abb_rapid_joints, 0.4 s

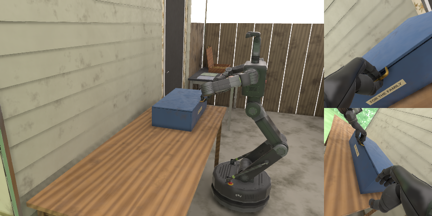R joints 84 103 -102 118 144 -38 -78, 328 -337 972, 21 31 -93, 53 76 38, 48, tips 15 15 125, 21 78 126, 4 79 126, -12 79 122, -27 82 109. L joints 76 28 -106 136 8 -105 106, 381 59 940, 38 1 -92, -92 0 -38, 0, tips 16 -44 123, 21 -51 125, 4 -49 123, -12 -49 121, -28 -55 110. Torso joints 321. Base. Camera -21 2176 1572, 33 -89 -31, -94 -35 1
T_ROB_R: MoveAbsJ [83.9,103.0,-101.5,118.2,143.9,-38.2,-77.8], vmax, fine, tool0;
T_ROB_R: g_MoveTo 48.3;
T_ROB_R: Set_thumb [15.1,15.3,124.6];
T_ROB_R: Set_index [21.3,78.1,125.8];
T_ROB_R: Set_middle [3.7,79.0,125.5];
T_ROB_R: Set_ring [-12.1,79.2,121.6];
T_ROB_R: Set_little [-27.3,81.5,109.5];
T_ROB_L: MoveAbsJ [76.1,28.0,-106.2,136.2,7.6,-105.3,106.1], vmax, fine, tool0;
T_ROB_L: g_MoveTo 0.0;
T_ROB_L: Set_thumb [16.0,-43.8,122.9];
T_ROB_L: Set_index [21.0,-51.4,124.5];
T_ROB_L: Set_middle [4.3,-49.0,123.0];
T_ROB_L: Set_ring [-12.5,-49.5,121.3];
T_ROB_L: Set_little [-28.1,-55.0,109.8];
Set_torso [321.3];
Set_base [0.0,0.0,0.0];

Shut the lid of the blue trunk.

T_ROB_R: MoveAbsJ [83.9,103.0,-101.6,118.3,143.9,-38.1,-77.9], vmax, fine, tool0;
T_ROB_R: g_MoveTo 48.1;
T_ROB_R: Set_thumb [15.2,15.0,124.6];
T_ROB_R: Set_index [21.3,78.3,125.8];
T_ROB_R: Set_middle [3.7,79.1,125.5];
T_ROB_R: Set_ring [-12.1,79.4,121.7];
T_ROB_R: Set_little [-27.2,81.7,109.5];
T_ROB_L: MoveAbsJ [75.7,27.9,-106.2,136.0,7.8,-105.6,106.5], vmax, fine, tool0;
T_ROB_L: Set_thumb [18.9,-68.1,110.2];
T_ROB_L: Set_index [19.6,-40.6,119.8];
T_ROB_L: Set_middle [4.4,-47.2,122.0];
T_ROB_L: Set_ring [-12.6,-48.1,120.8];
T_ROB_L: Set_little [-27.6,-51.2,108.8];
Set_base [0.1,0.0,0.0];
